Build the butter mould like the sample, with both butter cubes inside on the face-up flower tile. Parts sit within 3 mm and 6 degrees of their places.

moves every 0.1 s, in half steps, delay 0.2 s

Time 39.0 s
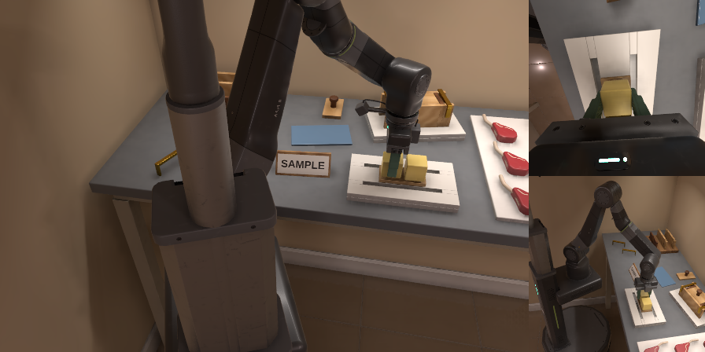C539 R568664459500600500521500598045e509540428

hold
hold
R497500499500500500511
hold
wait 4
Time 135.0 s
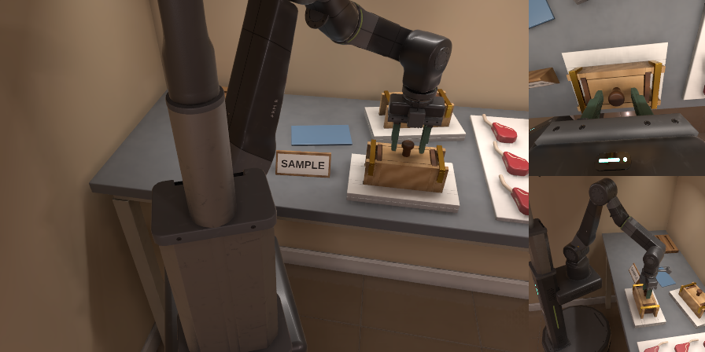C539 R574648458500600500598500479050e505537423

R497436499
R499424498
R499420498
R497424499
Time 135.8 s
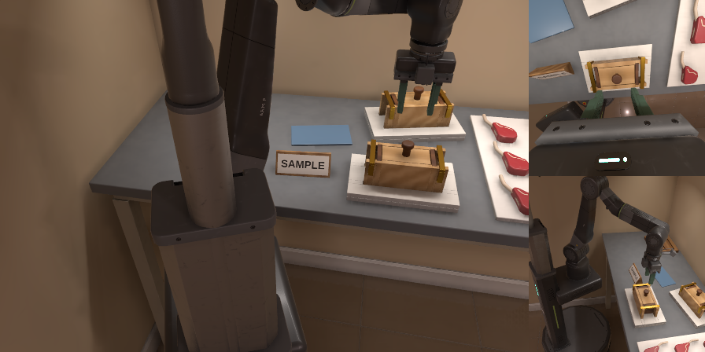C539 R574621458500600500598500479050e497533416

R498488501
hold
hold
hold
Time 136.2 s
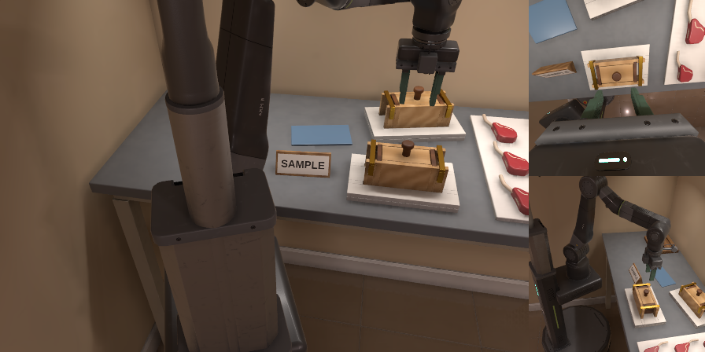C539 R574618458500600500598500479050e496533415

hold
hold
hold
hold
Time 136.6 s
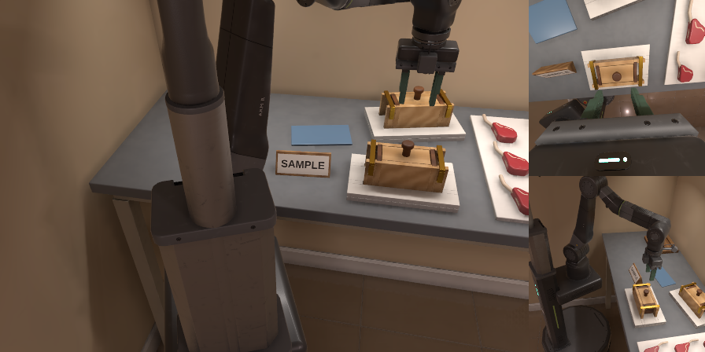C539 R574618458500600500598500479050e496533415

hold
hold
hold
hold
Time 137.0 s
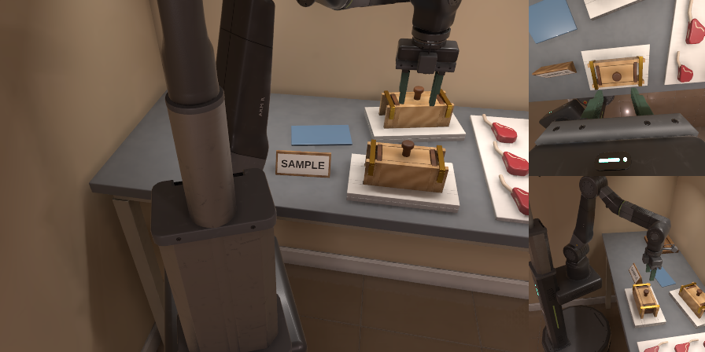C539 R574618458500600500598500479050e496533415

done
